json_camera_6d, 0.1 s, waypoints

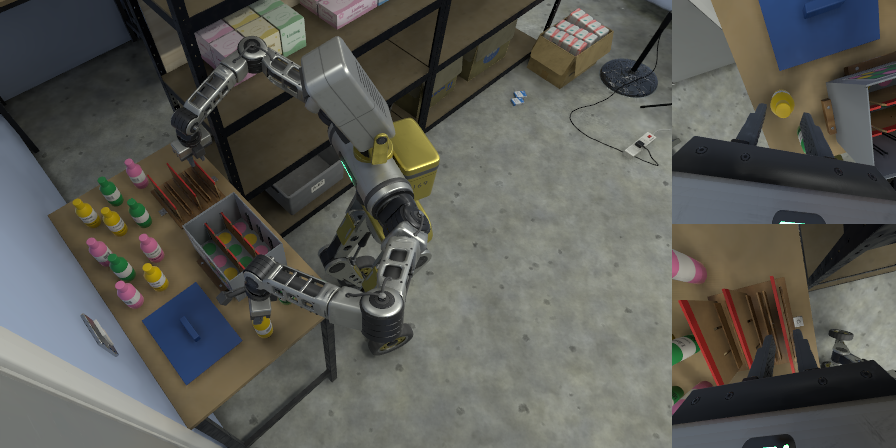R -446 -206 1504, -12 38 92, 75 -57 34, 26. L -204 221 1203, -19 55 81, -20 -83 52, 48. Base. Camera 1295, -2 -53 -85
{"right": {"position": [-0.446, -0.206, 1.504], "rotation": [-0.653, -0.725, 0.221, 0.748, -0.571, 0.337], "gripper": 0.026}, "left": {"position": [-0.204, 0.221, 1.203], "rotation": [-0.962, 0.065, -0.266, -0.200, -0.831, 0.520], "gripper": 0.048}, "base": [0.000, 0.000, 0.000]}

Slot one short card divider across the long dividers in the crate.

{"right": {"position": [-0.446, -0.204, 1.507], "rotation": [-0.653, -0.725, 0.221, 0.748, -0.571, 0.337], "gripper": 0.026}, "left": {"position": [-0.204, 0.220, 1.203], "rotation": [-0.962, 0.069, -0.265, -0.202, -0.833, 0.514], "gripper": 0.048}, "base": [0.000, 0.000, 0.000]}
